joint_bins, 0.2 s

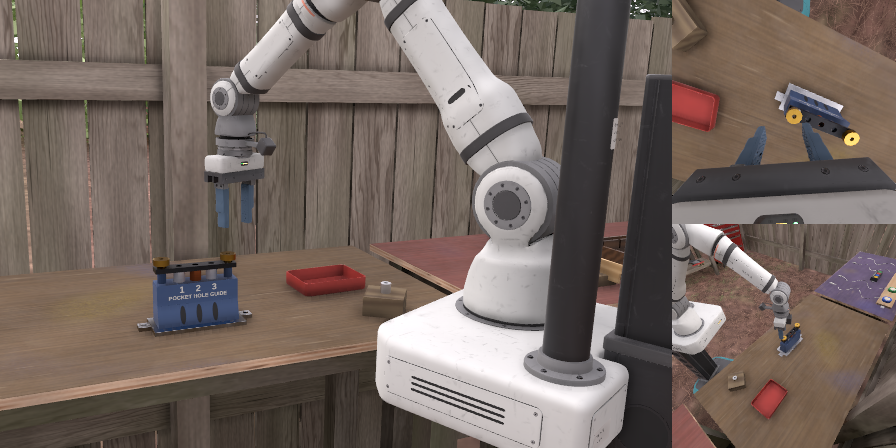R joints -4 32 97 0 51 1, 615 38 194, 0 0 -100, -6 100 0, 50. Torso joints 554. Base. Camera -348 886 469, 63 -75 -21, -76 -65 3

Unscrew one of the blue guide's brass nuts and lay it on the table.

125 132 129 130 124 128 97 128 128 128 128
